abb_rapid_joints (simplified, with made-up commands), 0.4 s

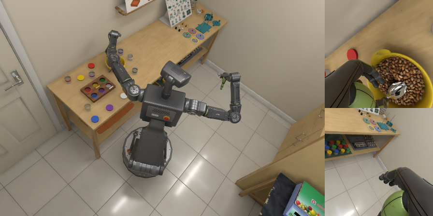R joints 10 84 38 115 90 -102 22, 345 -431 296, 0 0 -100, 100 0 0, 96, tips 15 -12 123, 21 106 124, 4 106 125, -13 107 122, -28 104 102. L joints 96 47 -102 36 88 -105 62, 496 503 101, -40 -48 -78, -3 -84 54, 27, tips 15 -26 124, 24 -68 126, 6 -68 126, -10 -40 66, -21 -39 60. Torso joints 337. Base. Camera -856 83 1551, 55 -6 -83, 17 -97 18
T_ROB_R: MoveAbsJ [10.2,84.3,38.0,115.5,90.2,-102.2,22.4], v10, fine, tool0;
T_ROB_R: g_MoveTo 96.0;
T_ROB_R: Set_thumb [14.9,-12.1,123.1];
T_ROB_R: Set_index [21.1,105.7,124.2];
T_ROB_R: Set_middle [3.9,106.3,125.3];
T_ROB_R: Set_ring [-12.6,106.7,121.6];
T_ROB_R: Set_little [-28.2,104.4,102.2];
T_ROB_L: MoveAbsJ [96.2,46.6,-101.8,35.7,88.0,-104.7,62.3], v10, fine, tool0;
T_ROB_L: g_MoveTo 26.9;
T_ROB_L: Set_thumb [15.3,-26.1,124.5];
T_ROB_L: Set_index [24.1,-67.9,125.5];
T_ROB_L: Set_middle [6.2,-68.2,125.6];
T_ROB_L: Set_ring [-9.6,-40.5,65.9];
T_ROB_L: Set_little [-21.4,-38.9,59.7];
Set_torso [336.7];
Set_base [0.0,0.0,0.0];

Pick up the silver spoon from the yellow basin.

T_ROB_R: Set_thumb [14.9,-12.0,123.1];
T_ROB_L: MoveAbsJ [96.5,46.5,-101.8,35.6,87.9,-105.1,62.2], v10, fine, tool0;
T_ROB_L: g_MoveTo 26.2;
T_ROB_L: Set_thumb [15.2,-26.0,124.4];
T_ROB_L: Set_index [24.1,-67.7,125.5];
T_ROB_L: Set_middle [6.3,-68.0,125.6];
T_ROB_L: Set_ring [-9.6,-40.5,66.0];
T_ROB_L: Set_little [-21.2,-38.9,59.9];
